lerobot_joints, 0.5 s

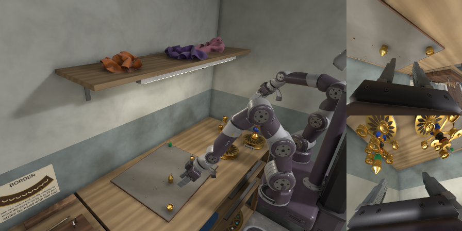R joints 15 -19 -6 121 1 46 -1, 372 -270 379, 60 -15 -79, 25 97 0, 94. L joints 29 11 15 127 -2 -11 1, 426 391 118, 53 29 -80, -48 88 0, 45. Torso joints 596. Base. Camera -61 1011 843, 60 -67 -43, -74 -67 2
{"right_j1.pos": 15.2, "right_j2.pos": -18.8, "right_j3.pos": -6.4, "right_j4.pos": 121.0, "right_j5.pos": 1.0, "right_j6.pos": 46.4, "right_j7.pos": -1.2, "right_grip.pos": 100, "left_j1.pos": 29.1, "left_j2.pos": 11.0, "left_j3.pos": 14.9, "left_j4.pos": 127.4, "left_j5.pos": -1.6, "left_j6.pos": -10.5, "left_j7.pos": 1.1, "left_grip.pos": 48, "t1.pos": 596.0, "forward.pos": 0.0, "left.pos": 0.0, "turn_left.pos": 0.0}

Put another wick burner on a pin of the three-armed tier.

{"right_j1.pos": 15.2, "right_j2.pos": -18.8, "right_j3.pos": -6.5, "right_j4.pos": 120.8, "right_j5.pos": 0.9, "right_j6.pos": 46.6, "right_j7.pos": -1.1, "right_grip.pos": 100, "left_j1.pos": 40.2, "left_j2.pos": 23.6, "left_j3.pos": 15.5, "left_j4.pos": 118.8, "left_j5.pos": 0.4, "left_j6.pos": -15.7, "left_j7.pos": -0.7, "left_grip.pos": 48, "t1.pos": 595.2, "forward.pos": 0.0, "left.pos": 0.0, "turn_left.pos": 0.0}
